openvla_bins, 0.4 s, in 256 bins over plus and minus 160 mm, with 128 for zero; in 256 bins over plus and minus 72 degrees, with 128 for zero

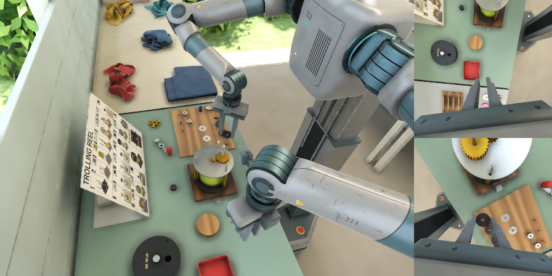R 85 -21 1074, -3 67 74, -92 -32 24, 40. L 102 229 618, -3 67 74, 88 -33 33, 19. Base. Camera 874, 3 -67 -74

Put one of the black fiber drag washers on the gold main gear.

121 125 47 127 141 143 59 128 128 128 128 128 128 38 128 128 128
